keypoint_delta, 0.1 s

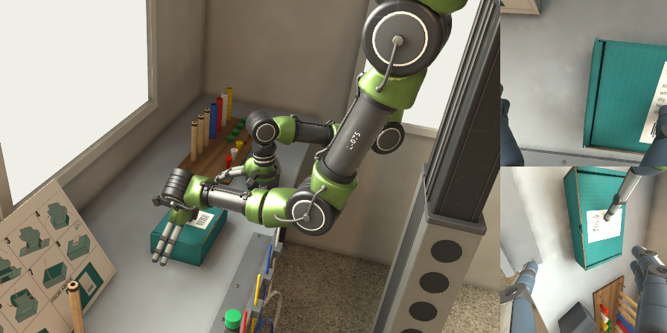R 31 754 1116, -47 87 16, -83 -50 25, 126, tips 0 -75 145, 12 74 146, -12 74 147. L -133 849 1004, -18 98 -1, 27 6 96, 126, tips 0 104 126, 12 -102 128, -12 -101 130. Base. Camera 920, 4 51 86, 100 -9 0

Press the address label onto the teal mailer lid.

R500500501t500500500i500500500m500500500 L506486502499503494500495494t500498501i500500500m500498499 B500500500
